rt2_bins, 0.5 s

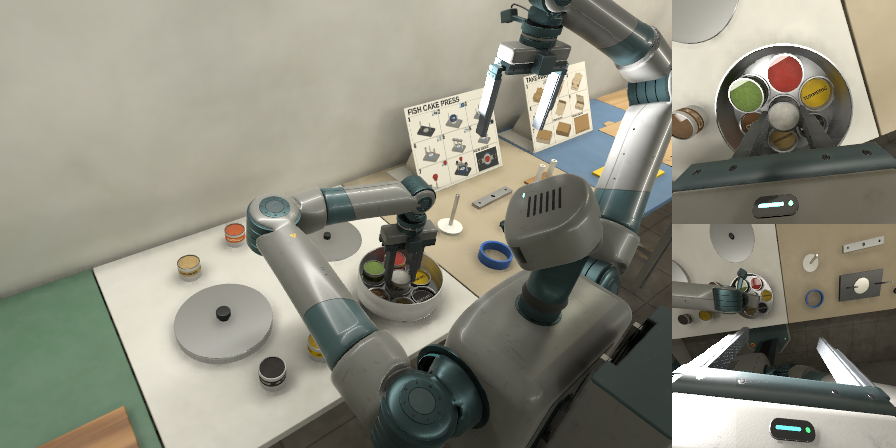R 337 -278 474, 0 0 -100, -34 -94 0, 128. L 429 -128 48, 0 0 -100, -40 -92 0, 55. Camera -117 567 882, 60 -51 -61, -62 -78 5

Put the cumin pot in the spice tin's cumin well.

0 128 128 128 128 128 128 0 128 128 134 129 128 128 115
